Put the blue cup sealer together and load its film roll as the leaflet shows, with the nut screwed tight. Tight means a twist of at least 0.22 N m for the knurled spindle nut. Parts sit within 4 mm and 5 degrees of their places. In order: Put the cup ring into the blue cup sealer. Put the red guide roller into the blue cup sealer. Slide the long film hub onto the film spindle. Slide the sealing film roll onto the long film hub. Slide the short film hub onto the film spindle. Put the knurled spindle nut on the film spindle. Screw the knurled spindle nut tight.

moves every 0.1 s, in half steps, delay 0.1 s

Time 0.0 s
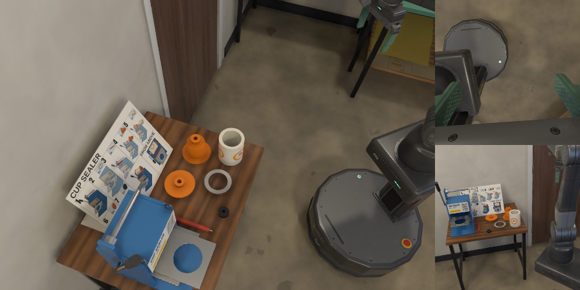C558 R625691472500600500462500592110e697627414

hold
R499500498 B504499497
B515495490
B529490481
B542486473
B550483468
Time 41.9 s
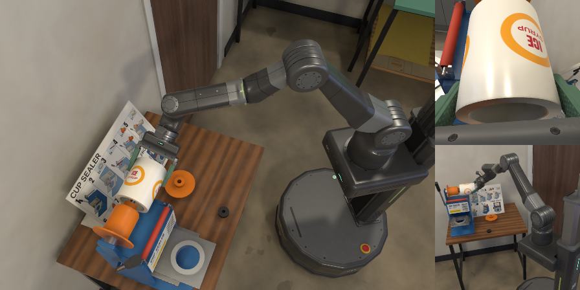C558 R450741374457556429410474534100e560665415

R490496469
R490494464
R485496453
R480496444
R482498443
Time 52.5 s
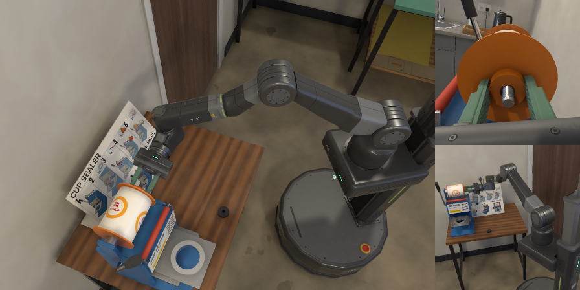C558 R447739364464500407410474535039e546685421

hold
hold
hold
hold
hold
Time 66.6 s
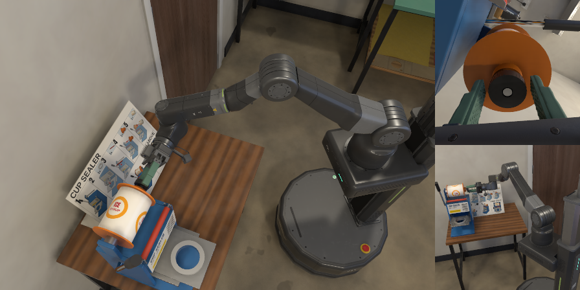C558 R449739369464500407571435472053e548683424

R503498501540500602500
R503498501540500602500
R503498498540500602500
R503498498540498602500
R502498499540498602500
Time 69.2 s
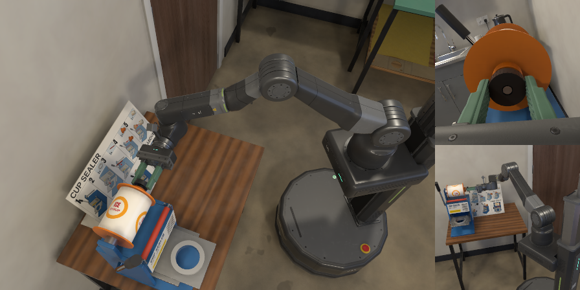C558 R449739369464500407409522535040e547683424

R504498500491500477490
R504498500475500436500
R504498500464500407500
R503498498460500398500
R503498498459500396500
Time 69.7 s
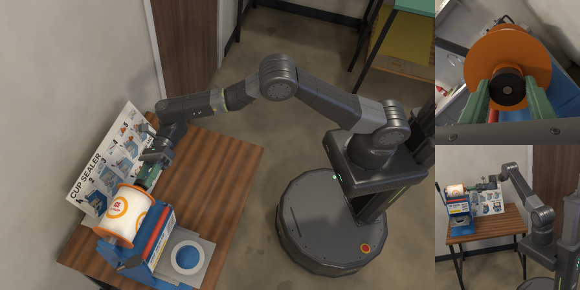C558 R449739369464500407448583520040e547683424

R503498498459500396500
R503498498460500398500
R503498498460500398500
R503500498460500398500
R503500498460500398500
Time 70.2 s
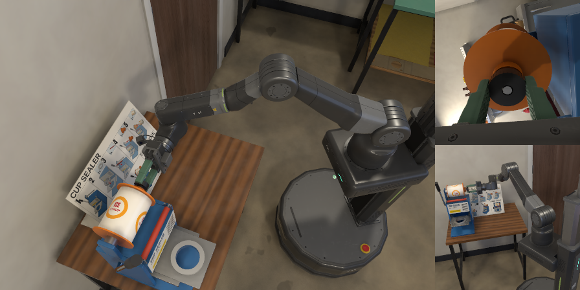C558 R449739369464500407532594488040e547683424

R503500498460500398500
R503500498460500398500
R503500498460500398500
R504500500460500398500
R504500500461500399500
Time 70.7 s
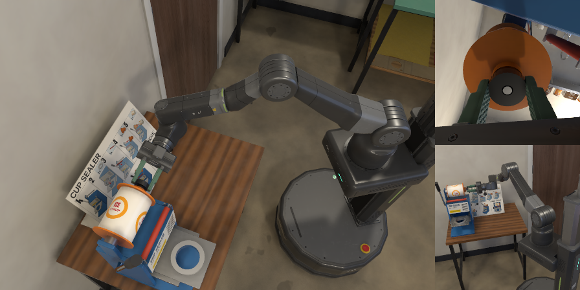C558 R449739369465500406592517465040e547684424

R504500500461502399500
R503500498460502398500
R506500499460500398500
R506500499460500398500
R506500499462500396500
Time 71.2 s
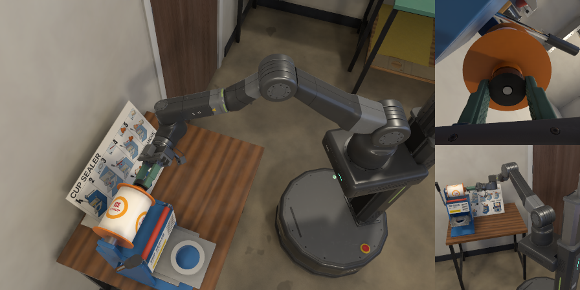C558 R449739369464500407561424477040e547684424

R506500499460500398500
R506500499460500398500
R506500499470500420500
R506500499486500462500
hold
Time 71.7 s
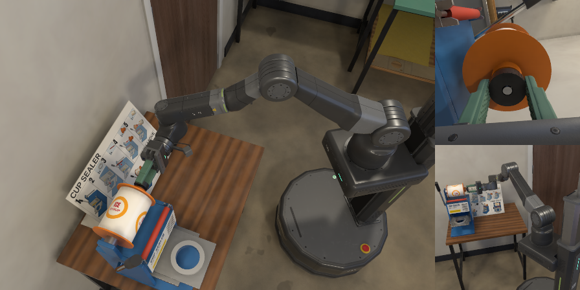C558 R449739369464500407491400504040e547683424

hold
R506500499500500500513
hold
hold
hold
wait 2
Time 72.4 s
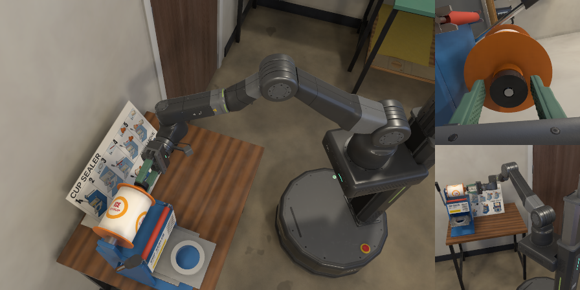C558 R450739369464500407491401504053e548683424

R500498500502500508500
R502498499517500543500
R502498499531500582500
R502498499539500601500
R503498501540500602500
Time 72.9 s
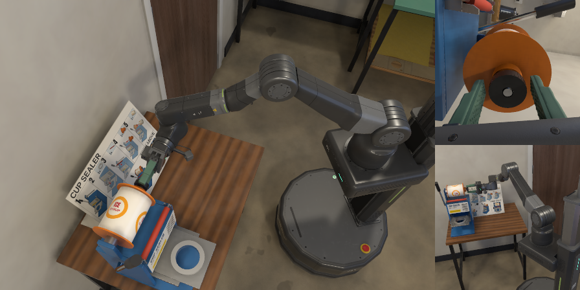C558 R449739369464500407550415481053e547684424

R503498501540500602500
R503498501540500602500
R503498498540500602500
R503498498540500602500
R502498499540500602500
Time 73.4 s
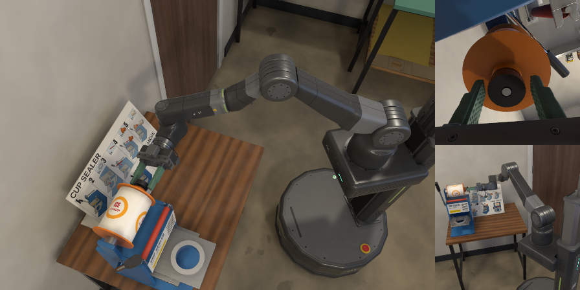C558 R449739369464500407593492464053e547684424

R502498499540500602500
R503498501540500602500
R503498501540500602500
R502498499540500602500
R502498499540500602500
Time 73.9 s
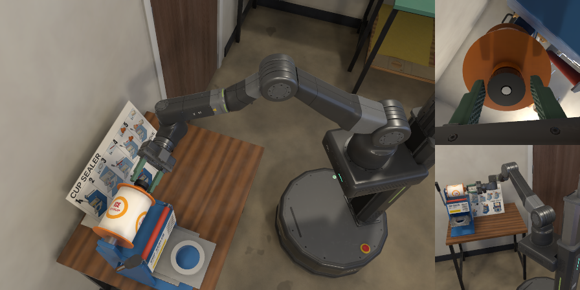C558 R449739369464500407553582479053e547684424

R503498498540500602500
R503498501540500602500
R502498499540500602500
R502498499540500602500
R503498498540500602500
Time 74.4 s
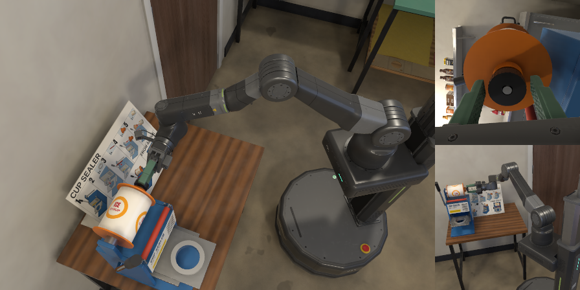C558 R449739369464500407452586518053e547684424

R503498501540500602500
R503498501540500602500
R503498501537500595500
R503498498522500559500
R502498499508500521500
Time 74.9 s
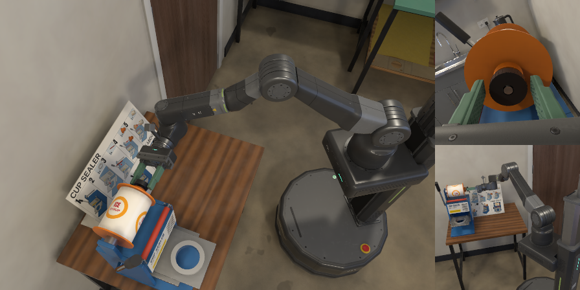C558 R449739369465500406409524534053e547684424

hold
R502498499500500500460
R503498498500500500460
R504498500500500500460
R503498501
hold
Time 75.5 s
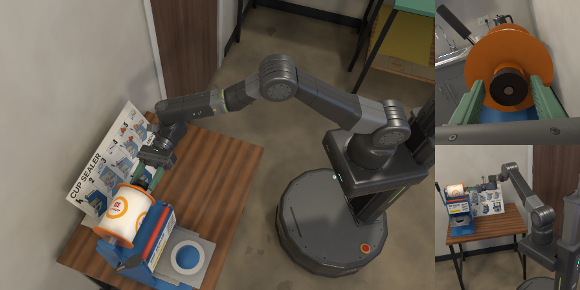C558 R449739369465500406409522534053e547684424

hold
R503498498500500500460
hold
R503498498498500492500
R503498498483500457500
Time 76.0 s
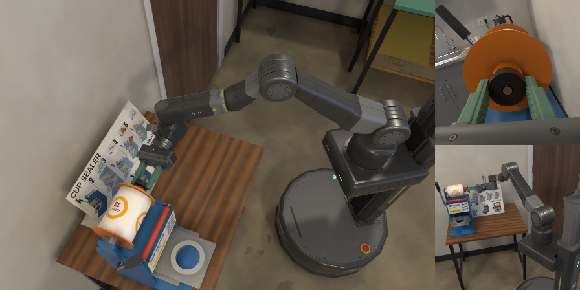C558 R449739369464500407409523535041e547684424

R503498498469500418500
R503498498463500401500
R503498498461500399500
R503498498460500398500
R503498498460500398500
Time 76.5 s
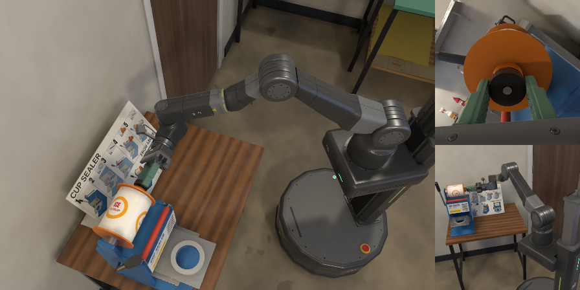C558 R449739369464500407457589516041e547684424

R503498498460500398500
R503498498460500398500
R503500498460500398500
R503500498460500398500
R503500498460500398500
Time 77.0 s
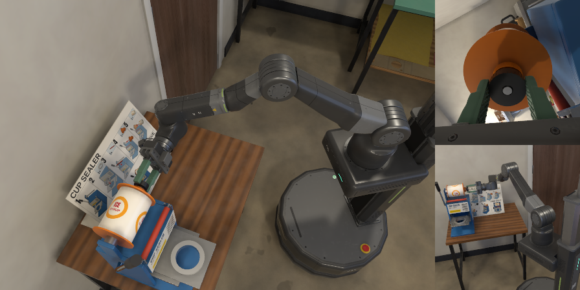C558 R449739369464500407558579478041e547684424

R503500498460500398500
R503500498460500398500
R503500498460500398500
R503500498461500399500
R503500498461500399500
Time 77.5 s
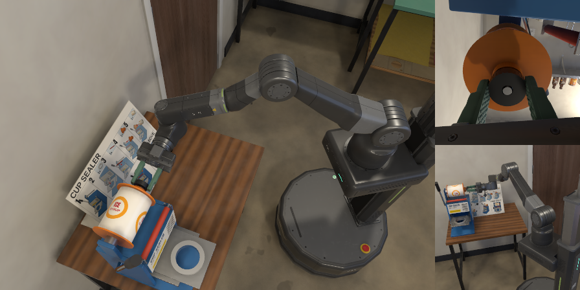C558 R449739369464500407593487465041e547684424

R505500497460500398500
R505500497460500398500
R505500497460500398500
R505500497460500398500
R505500497460500398500
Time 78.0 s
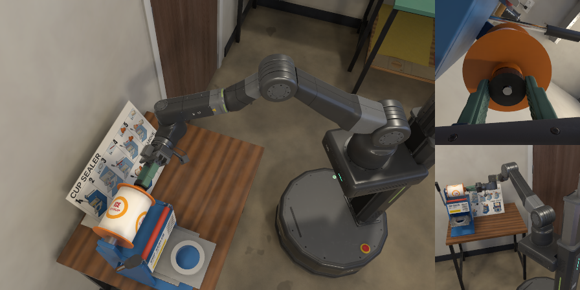C558 R449739369464500407545412483041e547684424

R505500497463500405500
R505500497478500441500
R506500499492500479500
hold
R506500499500500500500
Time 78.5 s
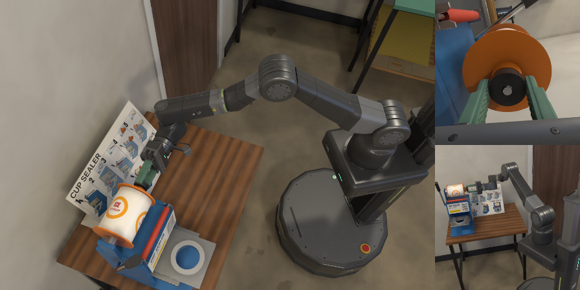C558 R449739369464500407491400504041e547684424

hold
R505500497500500500512
hold
hold
hold
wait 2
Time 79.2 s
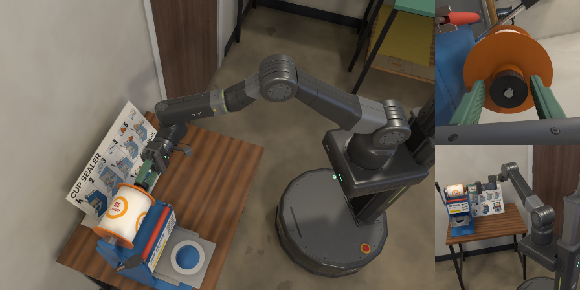C558 R449739368464500407490401504053e547684424

R501498502502500508500
R503498501517500543500
R503498501530500580500
R502498499536500597500
R502498499537500599500
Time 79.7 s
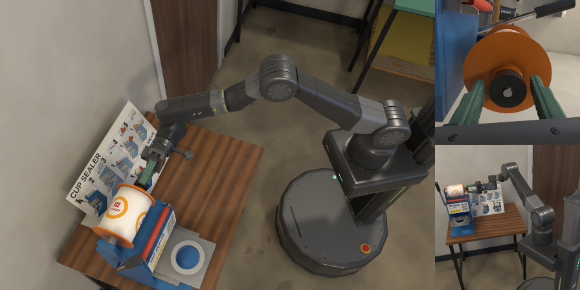C558 R449739369464500407548414482053e547684424

R502498499537500599500
R504498500537500599500
R503498501537500599500
R502496499539500601500
R502498499540500600500
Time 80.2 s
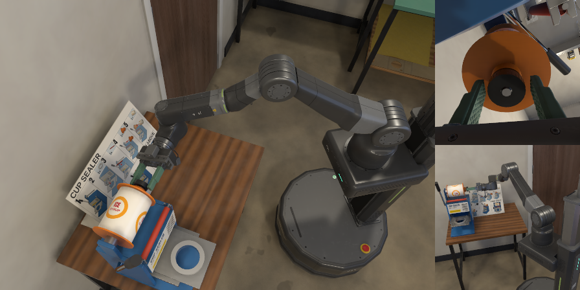C558 R449739369464500407593498465053e547684424

R503498498539500598500
R503498501537500599500
R502498499537500599500
R502500499537500599500
R503498498539500601500
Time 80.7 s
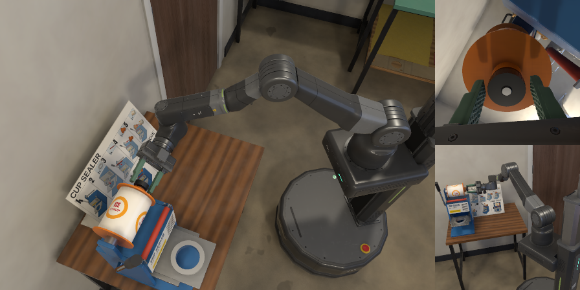C558 R449739368464500407552583480053e547684424

R503498501539500601500
R503498501537500599500
R503498501539500598500
R502498499539500598500
R502498499537500599500
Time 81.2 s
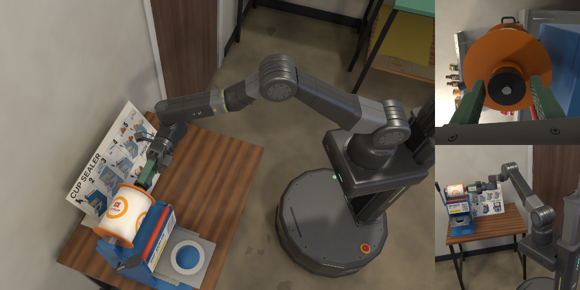C558 R449739369464500407462591514053e547684424

R502500499537500599500
R503498501537500599500
R504498500539500601500
R502498499540500600500
R502498499539500598500
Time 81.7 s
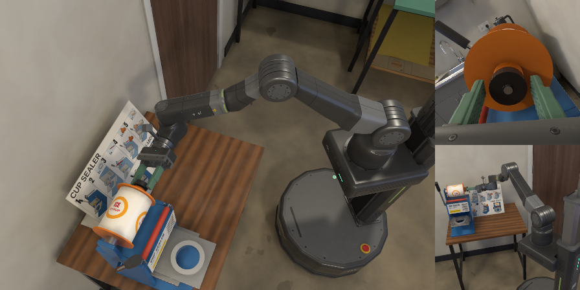C558 R449739369465500406407514535053e547684424

R503498498537500599500
R503498501536500593500
R502498499521500557500
R502498499507500519500
hold
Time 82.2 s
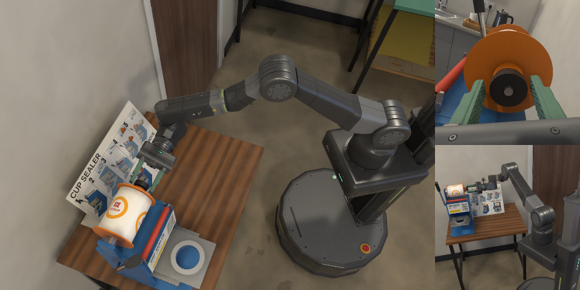C558 R449739369465500406415458532053e547684424

R503496501500500500460
R503498501500500500460
R503498501500500500460
hold
hold
R505500497500500500490
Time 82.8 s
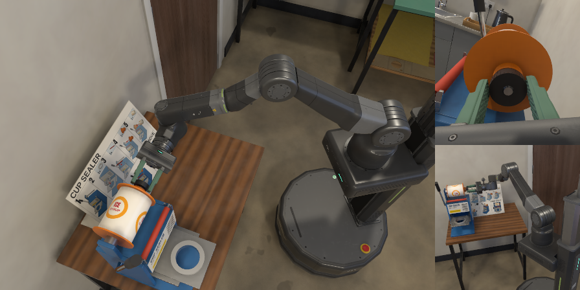C558 R449739369464500407415458532041e547684424

R503500498498500492490
R503500498483500457490
R503500498469500418500
R503500498463500401500
R503500498460500398500
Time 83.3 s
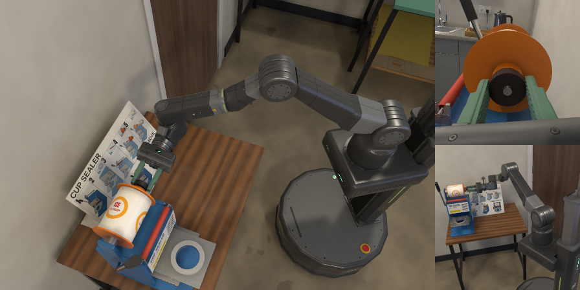C558 R449739369464500407407511535041e547684424

R503500498460500398500
R503500498460500398500
R505500497460500398500
R505500497460500398500
R505500497459500396500
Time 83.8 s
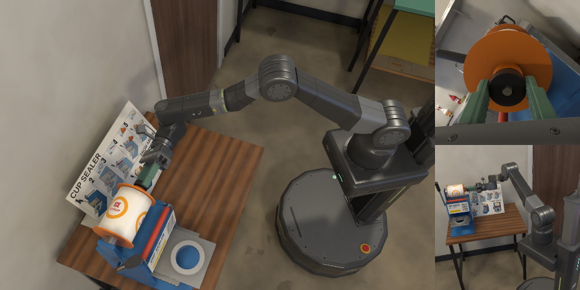C558 R449739369464500407461591515041e547684424

R505500497459500396500
R503500498460500398500
R503500498460500398500
R505500497459500396500
R505500497459500396500
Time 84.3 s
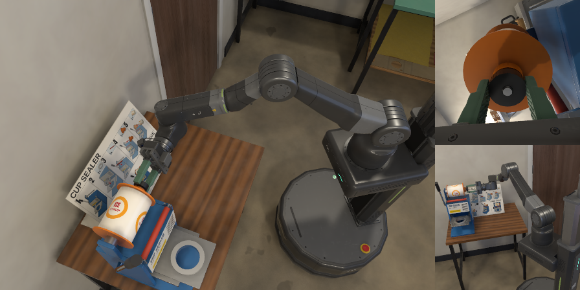C558 R449739369464500407546587482041e547684424

R505500497460500398500
R505500497460500398500
R505500497459500396500
R505500497459500396500
R503500498460500398500
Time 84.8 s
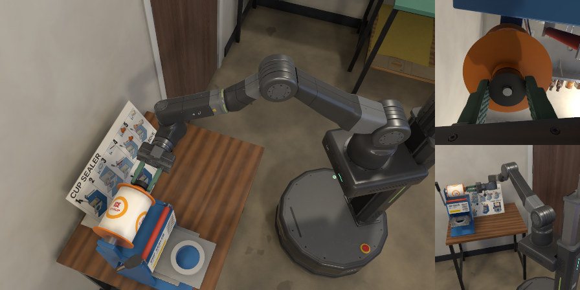C558 R449739369464500407593491465041e547684424

R503500498460500398500
R505500497460500398500
R505500497462500404500
R505500497477500439500
R505500497491500477500
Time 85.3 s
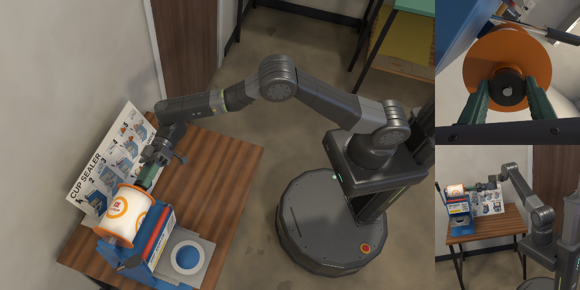C558 R449739369464500407553418480041e547684424

hold
hold
R505500497499500494515
hold
hold
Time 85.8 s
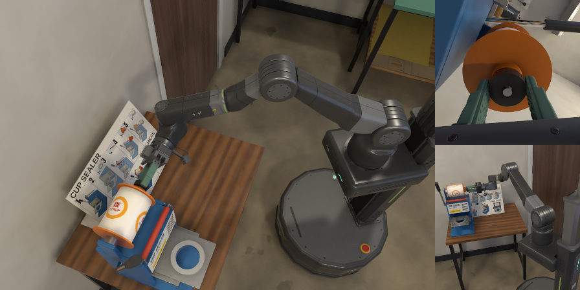C558 R449739369464500407551417480041e547684424

hold
R503498498
hold
hold
hold
hold
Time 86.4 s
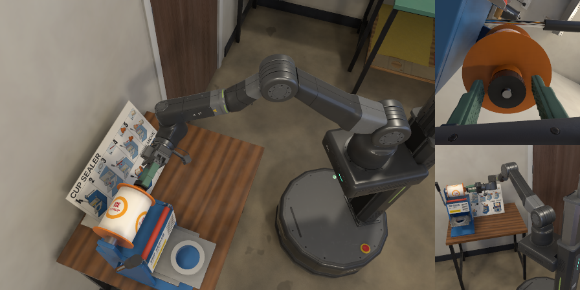C558 R449739368464500407550415481056e547683424

R503498501
R501498502
hold
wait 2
R512498523
R522498547500500500529
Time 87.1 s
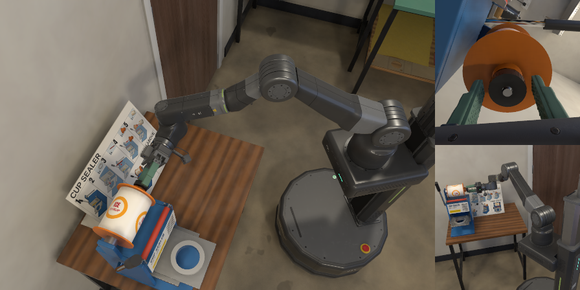C558 R450739370464500407550415481056e548683425

R529496567
R532498574
R530498575
R530498571
R525500555
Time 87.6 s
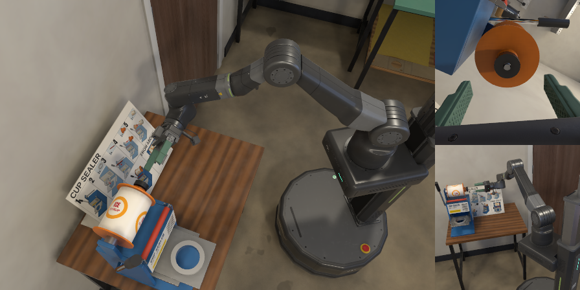C558 R458739392464500407550415481085e551678436

R517498539
R510498517
R505498504
hold
R502498499
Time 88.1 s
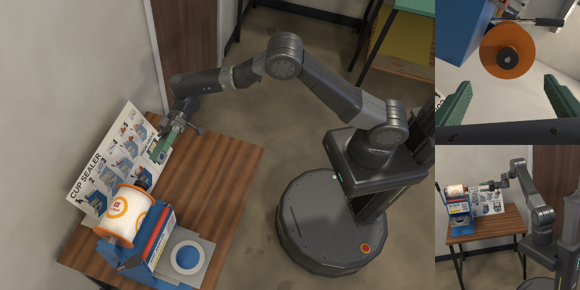C558 R459739395464500407550415481085e552678439

hold
hold
hold
hold
hold
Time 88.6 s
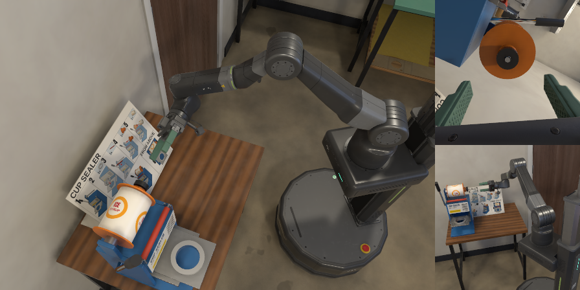C558 R459739396464500407550415481085e552678439

done
